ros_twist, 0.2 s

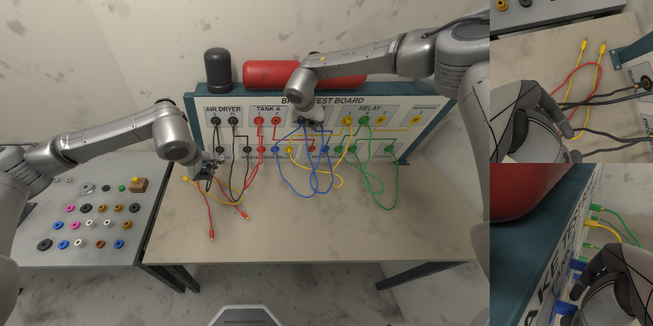R 765 -241 255, 44 16 -88, -4 -98 -20, 10, tips 17 32 122, 18 70 124, 7 47 79, -11 43 71. L 555 80 240, 43 -71 -56, 1 -62 78, 7, tips 17 -34 123, 18 -68 124, 7 -47 80, -10 -43 72. Base. Head -1 47. Camera 137 -1 703, 68 -1 -74, -1 -100 0

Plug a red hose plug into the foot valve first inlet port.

right_twist: {linear: {x: -0.038, y: -0.008, z: 0.050}, angular: {x: 0.00, y: 0.00, z: 0.00}}
right_gripper: {position: 0.010}
right_thumb: {thumb_x: 0.000, thumb_y: 0.000, thumb_z: 0.000}
right_index: {index_x: 0.000, index_y: 0.000, index_z: 0.000}
right_middle: {middle_x: 0.000, middle_y: 0.000, middle_z: 0.000}
right_ring: {ring_x: 0.000, ring_y: 0.000, ring_z: 0.000}
left_twist: {linear: {x: -0.027, y: 0.008, z: 0.035}, angular: {x: 0.04, y: 0.01, z: 0.09}}
left_gripper: {position: 0.011}
left_thumb: {thumb_x: -0.001, thumb_y: 0.011, thumb_z: 0.003}
left_index: {index_x: 0.000, index_y: -0.017, index_z: 0.000}
left_middle: {middle_x: 0.000, middle_y: 0.000, middle_z: 0.000}
left_ring: {ring_x: 0.000, ring_y: 0.000, ring_z: 0.000}
cmd_vel: {linear: {x: 0.000, y: 0.000}, angular: {z: 0.00}}
head: {pan: 0.00, tilt: 0.00}
